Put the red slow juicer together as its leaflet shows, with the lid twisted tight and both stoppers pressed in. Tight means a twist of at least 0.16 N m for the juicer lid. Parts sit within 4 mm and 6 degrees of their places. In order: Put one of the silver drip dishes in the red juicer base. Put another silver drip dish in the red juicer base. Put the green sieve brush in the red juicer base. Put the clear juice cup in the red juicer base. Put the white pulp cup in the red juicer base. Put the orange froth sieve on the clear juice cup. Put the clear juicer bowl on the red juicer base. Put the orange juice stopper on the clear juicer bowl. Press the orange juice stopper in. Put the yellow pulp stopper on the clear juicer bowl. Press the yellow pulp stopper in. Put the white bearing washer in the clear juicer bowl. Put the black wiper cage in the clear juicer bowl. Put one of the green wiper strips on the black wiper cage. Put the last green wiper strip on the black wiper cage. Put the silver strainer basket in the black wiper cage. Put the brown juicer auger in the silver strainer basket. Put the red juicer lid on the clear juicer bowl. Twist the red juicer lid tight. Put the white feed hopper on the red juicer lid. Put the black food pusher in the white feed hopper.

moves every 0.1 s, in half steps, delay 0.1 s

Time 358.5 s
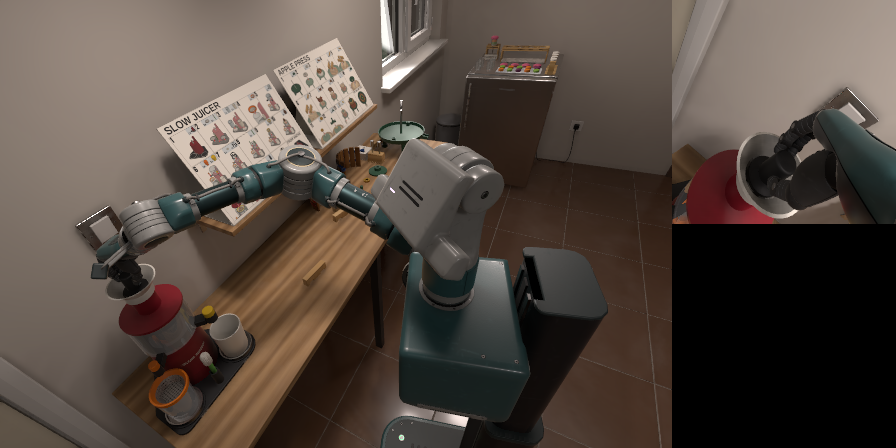C540 R369632377480598509408478531025t515528625i523568625m506569625r490543555l478542551e469598416

R503498497
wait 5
Rt502513497i499493498m500494498
Rt501504499i500498499m500498499
R502498498t500499500i500501500m500501500
Rt500499500i500501500m500501500
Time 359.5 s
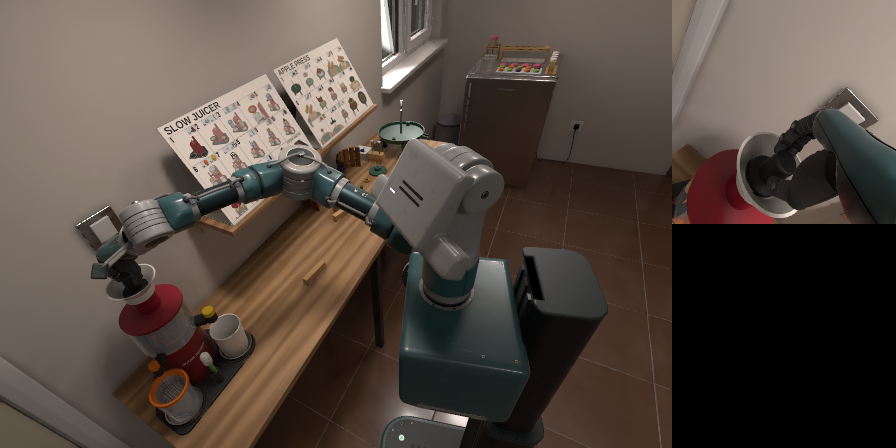C540 R369632377480598509408478531027t515527625i524569625m506569625r490543555l478542551e469598416

Rt500499500i500502500m500502500
R501496496t500498500i500502500m500502500
Rt500493500i500505500m500506500r500499501l500499501
Rt500492500i500505500m500506500r500499502l500500503
Ri500503500m500503500r500498506l500499504
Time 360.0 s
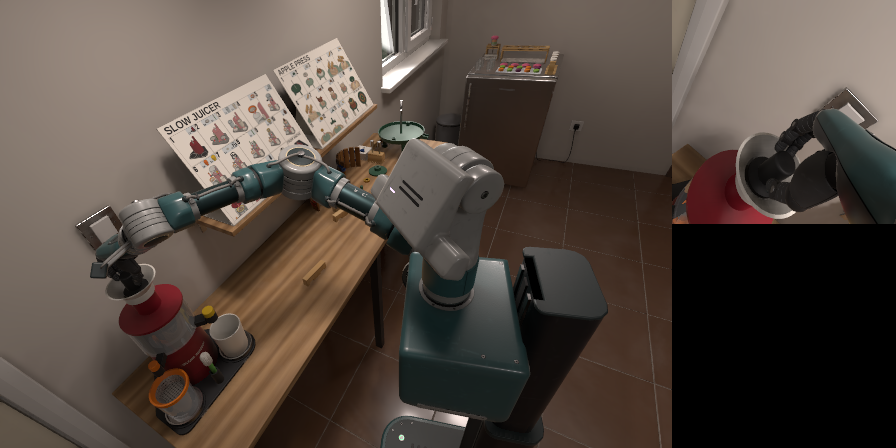C540 R369632377480598509408478531037t515522625i524573625m506574625r490543556l478541551e469598415

Rt500498500r500499504l501497504
R502496498m500499500r500499506l501498505
R503484497r500499505
R505468497t500498500i500502500m500502500
R518454492t500494500i500506500m500506500r500500502l501500501
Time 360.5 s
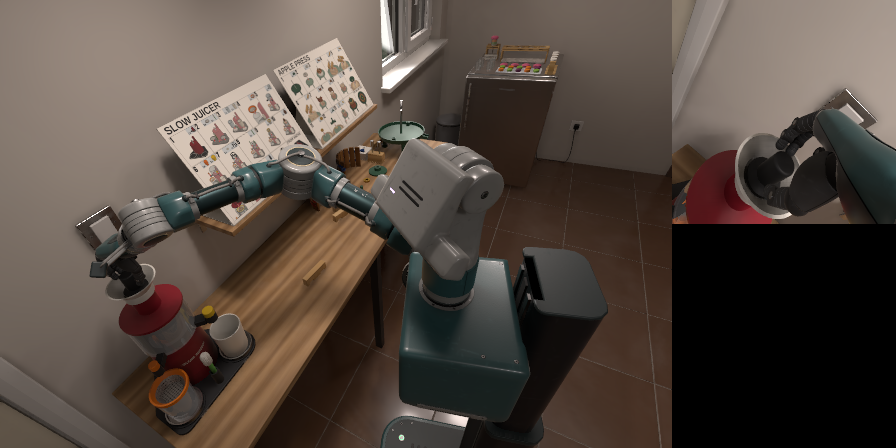C540 R369630377480598508408478531042t515518625i524575625m506576625r490540565l478539558e469597415

R539450488t500498500i500502500m500502500r500500501
R572460479t500494500i500506500m500505500l500500501
R596476474t500490500i500510500m500509500e539474537
R603488472m500509500e539478537
R596494474m500506500e536482533
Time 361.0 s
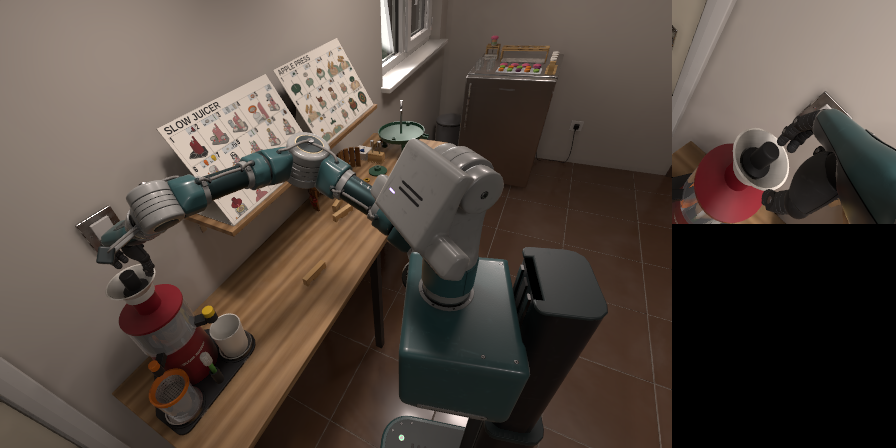C540 R384621374479597509408478531063t515508625i524586626m506586625r490540566l478539560e477591422

R579498477
R560500481
R542500485
R531500489
R520500494
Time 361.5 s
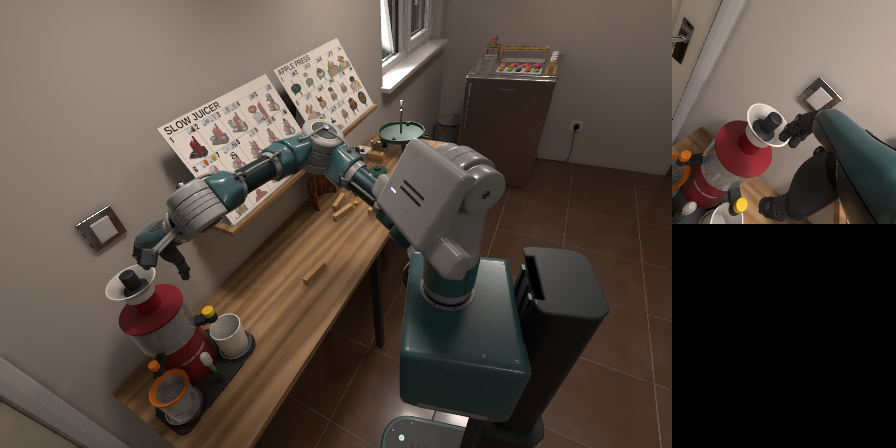C540 R401620369479597509408478531070t515505625i524589625m506589625r490540566l478539560e482589426

hold
hold
hold
hold
hold
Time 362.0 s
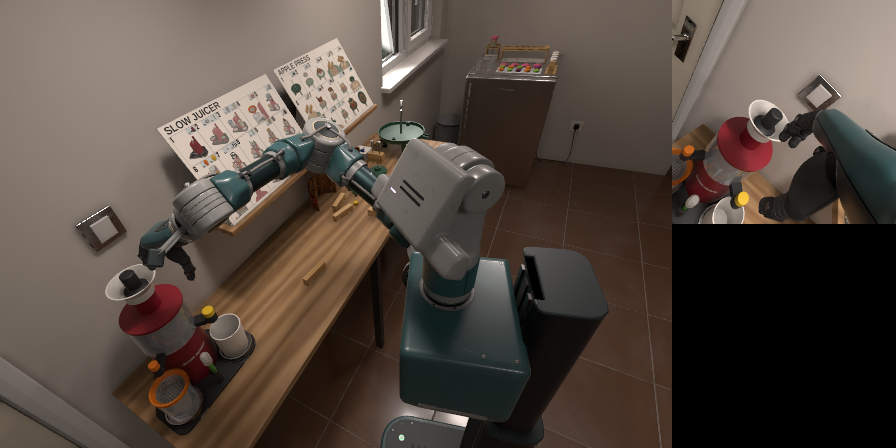C540 R402620369480598509408478531070t515505625i524589625m506589625r490540566l478539560e482589426

hold
hold
hold
hold
hold
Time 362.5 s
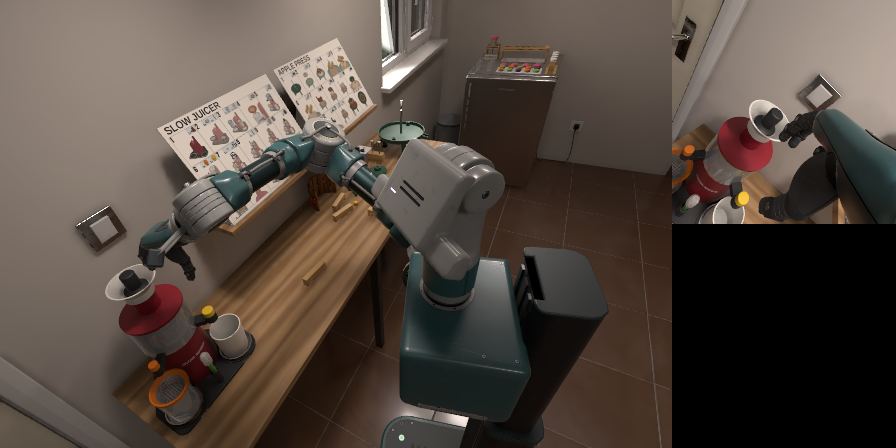C540 R402621369480598509408478531070t515505625i524589625m506589625r490540566l478539560e482589426

hold
hold
hold
hold
hold
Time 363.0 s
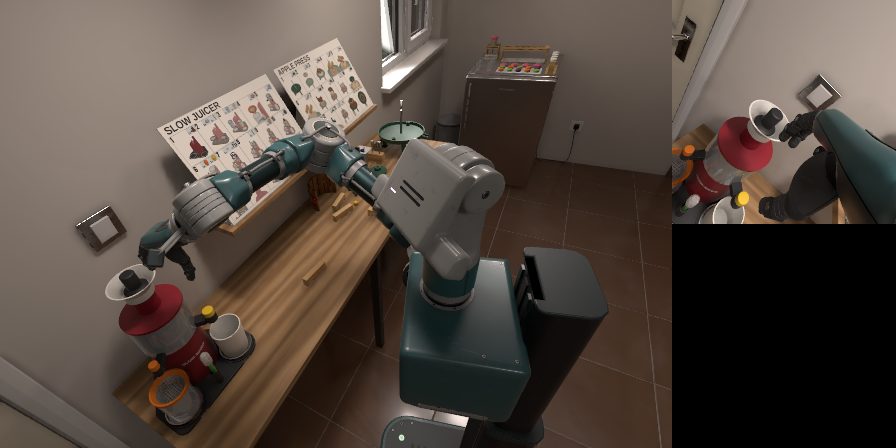C540 R402621369480598509408478531070t515505625i524589625m506589625r490540566l478539560e482589426

done
